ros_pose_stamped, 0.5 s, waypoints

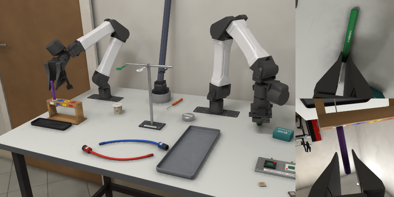R 355 -366 943, 89 29 -34, -31 95 -1, 28. L 139 495 813, -13 -2 -99, -17 99 0, 11. Camera 1342 629 1357, -83 -44 -34, -45 89 -6
right_pose: {position: {x: 0.3550, y: -0.3656, z: 0.9434}, orientation: {x: -0.131, y: 0.809, z: 0.085, w: 0.567}}
right_gripper: {position: 0.0280}
left_pose: {position: {x: 0.1386, y: 0.4954, z: 0.8128}, orientation: {x: 0.083, y: -0.994, z: 0.004, w: 0.066}}
left_gripper: {position: 0.0106}

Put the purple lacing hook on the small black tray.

right_pose: {position: {x: 0.3570, y: -0.3651, z: 0.9448}, orientation: {x: -0.131, y: 0.809, z: 0.085, w: 0.567}}
right_gripper: {position: 0.0237}
left_pose: {position: {x: 0.1386, y: 0.4953, z: 0.8128}, orientation: {x: 0.083, y: -0.994, z: 0.004, w: 0.066}}
left_gripper: {position: 0.0007}
